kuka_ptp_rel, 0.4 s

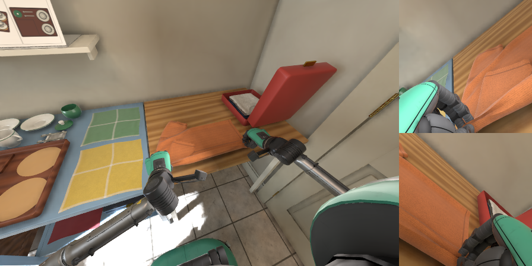R joints -26 47 17 129 21 -44 29, 446 -363 820, 31 -8 -95, 95 -1 31, 0, tips 16 47 122, 18 61 126, 3 56 125, -12 51 122, -28 53 109. L joints 34 25 -68 124 -19 -92 71, 426 1 823, 31 1 -95, -95 -4 -32, 0, tips 16 -46 122, 20 -61 126, 4 -58 125, -12 -54 122, -28 -56 109. Torso joints 228. Base. Head -17 38. Camera 144 -26 1280, 66 -23 -71, -29 -96 4

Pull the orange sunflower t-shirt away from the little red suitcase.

R: PTP_REL {A1 -4.61, A2 -1.78, A3 1.59, A4 0.39, A5 -0.35, A6 3.28, A7 -1.37}
R: GRIP(0.3)
L: PTP_REL {A1 -2.42, A2 0.78, A3 -1.86, A4 0.60, A5 -2.74, A6 0.50, A7 2.03}
